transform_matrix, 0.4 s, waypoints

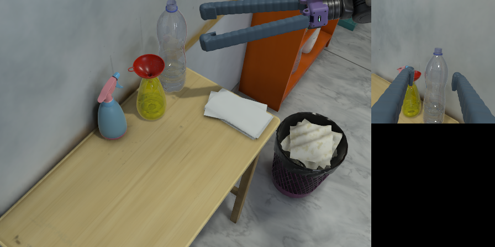R 312 -788 262, 96 -16 -23, -18 -98 -6, 106. Camera 528 70 1028, -11 -58 -81, -99 15 3
matrix: 0.215 -0.178 0.960 0.312 -0.097 -0.982 -0.160 -0.788 0.972 -0.058 -0.228 0.262; gripper: 0.106

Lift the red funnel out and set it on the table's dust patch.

matrix: 0.212 -0.391 0.896 0.347 -0.127 -0.920 -0.371 -0.735 0.969 -0.035 -0.245 0.286
